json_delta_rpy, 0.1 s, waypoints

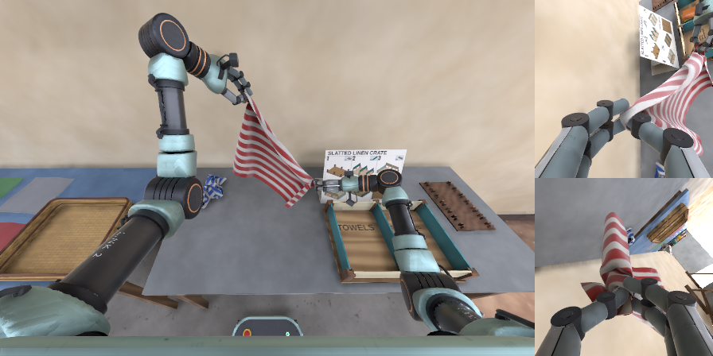R 584 -198 310, 30 87 -39, -70 48 53, 0, tips 0 -4 142, 12 7 145, -12 7 145. L 682 66 621, 50 -58 -64, -79 0 -62, 0, tips 0 5 145, 12 -2 147, -12 -1 147. Base. Head 0 48. Camera 131 -1 852, 67 0 -74, 0 -100 0

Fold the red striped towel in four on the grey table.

{"right": {"position": {"x": -0.6, "y": 0.3, "z": -0.2}, "thumb": {"thumb_x": 0.0, "thumb_y": 19.3, "thumb_z": -12.7}, "index": {"index_x": 0.0, "index_y": -17.8, "index_z": -9.3}, "middle": {"middle_x": 0.0, "middle_y": -17.9, "middle_z": -8.7}}, "left": {"position": {"x": -0.5, "y": 0.7, "z": -0.5}, "rotation": {"roll": -0.2, "pitch": 0.5, "yaw": 0.0}, "thumb": {"thumb_x": 0.0, "thumb_y": -29.2, "thumb_z": -19.9}, "index": {"index_x": 0.0, "index_y": 23.6, "index_z": -14.4}, "middle": {"middle_x": 0.0, "middle_y": 23.8, "middle_z": -14.5}}, "base": {"forward": 0.4, "left": 0.2, "turn_left": 0.0}, "head": {"pan": 0.0, "tilt": -0.3}}
